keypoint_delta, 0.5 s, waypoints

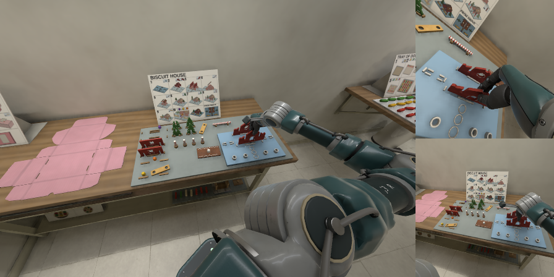R 230 504 489, 7 100 3, -10 -2 99, 3, tips 15 35 125, 25 52 126, 6 55 125, -10 42 58, -22 41 53. Base. Head -43 49. Camera 629, 0 75 66, 100 0 0

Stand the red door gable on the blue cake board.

R497510500498501505500501496t502509498i498494498m500497498r500499501l501500501 E500500
